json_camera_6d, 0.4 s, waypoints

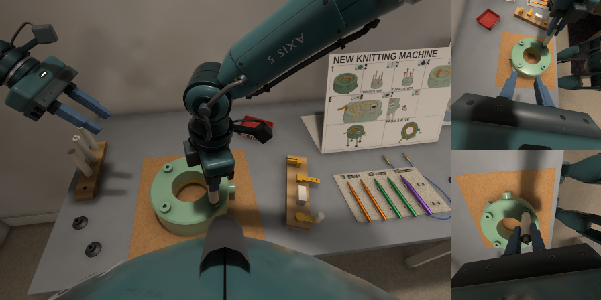R -27 62 445, -4 66 75, 29 72 -63, 19. L -251 -60 433, 64 52 57, -1 74 -67, 35. Base. Head 0 49. Camera 551, 0 -66 -75
{"right": {"position": [-0.027, 0.062, 0.445], "rotation": [0.956, -0.194, 0.218, 0.290, 0.724, -0.626], "gripper": 0.019}, "left": {"position": [-0.251, -0.060, 0.433], "rotation": [0.769, -0.423, -0.479, -0.006, 0.744, -0.668], "gripper": 0.035}, "base": [0.000, 0.000, 0.000], "head": [-0.001, 0.854]}

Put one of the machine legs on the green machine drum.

{"right": {"position": [-0.027, 0.061, 0.444], "rotation": [0.956, -0.194, 0.218, 0.290, 0.724, -0.626], "gripper": 0.034}, "left": {"position": [-0.251, -0.060, 0.433], "rotation": [0.770, -0.422, -0.479, -0.006, 0.745, -0.667], "gripper": 0.035}, "base": [0.000, 0.000, 0.000], "head": [-0.001, 0.853]}
